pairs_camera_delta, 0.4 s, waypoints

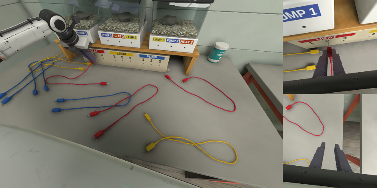R 462 10 249, 11 30 95, 96 22 -18, 29. L -302 -214 625, 8 21 97, 98 15 -12, 13. Base. Head 16 51. Camera 415, 0 -63 -78

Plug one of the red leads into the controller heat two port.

R: position x=+0 y=+0 z=+0 | L: position x=+2 y=-10 z=+9 rotation rx=+1.2 ry=+0.4 rz=-0.3 grip=-13 | head pan=+0.0 tilt=-0.1
